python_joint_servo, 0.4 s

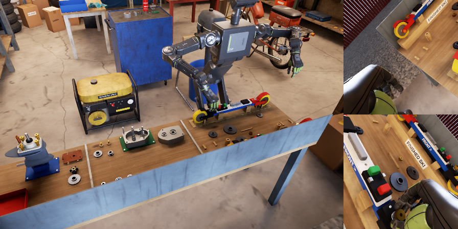R joints 13 81 -30 112 78 -42 -5, 418 -358 107, 0 -2 -100, 87 50 -1, 17, tips 15 30 125, 22 61 125, 4 63 125, -13 55 122, -28 57 109. L joints 44 82 -41 132 68 -65 35, 402 287 224, 0 -1 -100, -96 27 0, 23, tips 15 -21 125, 15 -73 126, 6 -43 74, -10 -40 66, -21 -39 59. Torso joints 440. Base. Camera 1495 -1087 1089, -71 29 -64, 37 93 1
right.servo_j([0.234, 1.418, -0.516, 1.954, 1.359, -0.737, -0.082])
right.gripper.move(0.017)
right.move_thumb(0.015, 0.030, 0.125)
right.move_index(0.022, 0.061, 0.125)
right.move_middle(0.004, 0.063, 0.125)
right.move_ring(-0.013, 0.055, 0.122)
right.move_little(-0.028, 0.057, 0.109)
left.servo_j([0.773, 1.429, -0.723, 2.300, 1.179, -1.126, 0.619])
left.gripper.move(0.023)
left.move_thumb(0.015, -0.021, 0.125)
left.move_index(0.015, -0.073, 0.126)
left.move_middle(0.006, -0.043, 0.074)
left.move_ring(-0.010, -0.040, 0.066)
left.move_little(-0.021, -0.039, 0.059)
torso.move(0.440)
base.move(0.000, 0.000, 0.000)

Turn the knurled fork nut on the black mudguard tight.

right.servo_j([0.233, 1.419, -0.517, 1.955, 1.360, -0.736, -0.083])
right.gripper.move(0.045)
right.move_thumb(0.015, 0.016, 0.125)
right.move_index(0.021, 0.077, 0.125)
right.move_middle(0.004, 0.077, 0.125)
right.move_ring(-0.013, 0.077, 0.122)
right.move_little(-0.028, 0.078, 0.109)
left.gripper.move(0.022)
